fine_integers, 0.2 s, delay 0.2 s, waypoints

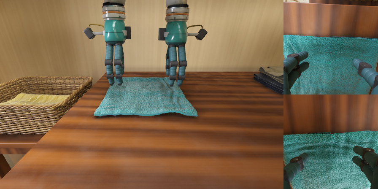R 589 -93 845, 0 -1 -100, -100 -1 0, 88, tips 0 -53 146, 12 52 147, -12 52 147. L 588 72 848, 0 -1 -100, 100 -1 0, 88, tips 0 53 146, 12 -52 147, -12 -52 147. Base. Head 0 24. Camera 190 0 957, 91 0 -41, 0 -100 0
58875,-9266,84458,22253,-22122,55,8775,0,-5305,14579,1152,5203,14655,-1151,5157,14693,58754,7208,84790,22260,22114,-65,8770,0,5292,14562,1152,-5218,14655,-1151,-5158,14653,0,0,0,16,4190

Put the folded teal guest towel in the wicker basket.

58870,-9275,83533,22347,-22236,92,8833,0,-5377,14582,1152,5226,14654,-1152,5148,14701,58646,7205,83906,22095,22044,-28,8810,0,5222,14558,1152,-5225,14660,-1152,-5202,14621,0,-34,0,16,4184
